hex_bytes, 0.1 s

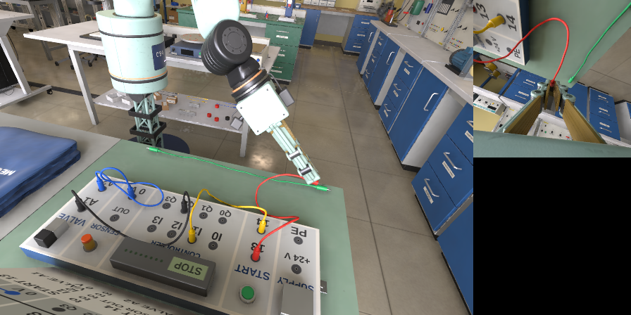R 205 377 452, 64 73 -23, 13 20 97, 11. Camera 1279, 5 61 79, 100 -8 0

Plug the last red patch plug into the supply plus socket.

7F77B17E57DC86C768F7C
